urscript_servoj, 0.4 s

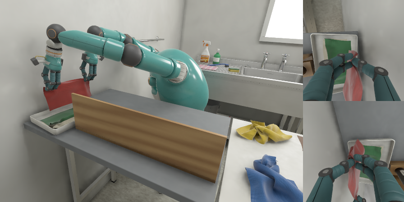R joints 149 3 -94 32 109 -93 -74, 565 168 160, 26 -8 -96, -64 73 -24, 0, tips 0 -6 142, 12 8 144, -12 9 144. L joints 131 63 -86 52 -78 85 -29, 710 302 160, 29 -7 -96, 63 -73 24, 0, tips 0 5 141, 12 -9 144, -12 -8 144. Torso joints 357. Base. Camera 463 1129 425, -24 -89 -38, -97 24 5
servoj([2.6063, 0.0609, -1.6376, 0.5623, 1.9075, -1.6189, -1.2930]) # right
rq_move(255) # right
set_thumb([0.000, -0.006, 0.142]) # right
set_index([0.012, 0.008, 0.144]) # right
set_middle([-0.012, 0.009, 0.144]) # right
servoj([2.2871, 1.0955, -1.4968, 0.9152, -1.3570, 1.4822, -0.5086]) # left
rq_move(255) # left
set_thumb([0.000, 0.005, 0.141]) # left
set_index([0.012, -0.009, 0.144]) # left
set_middle([-0.012, -0.008, 0.144]) # left
set_torso([0.357])
set_base([0.000, 0.000, 0.0000])

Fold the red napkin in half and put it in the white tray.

servoj([2.5787, 0.0156, -1.6553, 0.4780, 1.8458, -1.5433, -1.3142]) # right
set_thumb([0.000, 0.010, 0.133]) # right
set_index([0.012, -0.007, 0.137]) # right
set_middle([-0.012, -0.005, 0.138]) # right
servoj([2.2556, 1.0599, -1.4866, 0.8327, -1.3844, 1.3975, -0.5717]) # left
set_thumb([0.000, -0.010, 0.133]) # left
set_index([0.012, 0.006, 0.138]) # left
set_middle([-0.012, 0.006, 0.138]) # left
